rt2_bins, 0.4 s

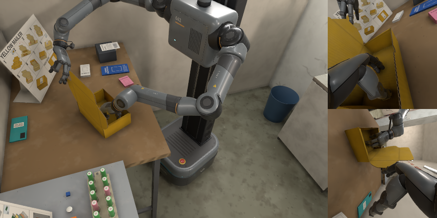R 647 -348 972, 70 7 -71, -6 100 4, 96, tips 17 -12 122, 29 106 124, 6 107 124, -13 40 67. L 536 -75 818, 1 -1 -100, -43 90 -1, 61, tips 16 -6 123, 27 -84 125, 6 -84 124, -13 -40 65. Base. Camera 908 673 1743, -48 -49 -72, -75 66 5

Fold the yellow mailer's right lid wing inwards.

0 103 140 129 128 128 128 0 128 128 128 128 128 128 128 128 128 128 128 128 128 128 128 128 128 128 101 128 128 128 128 128 128 128 128 128 128 128 128 128 128 128
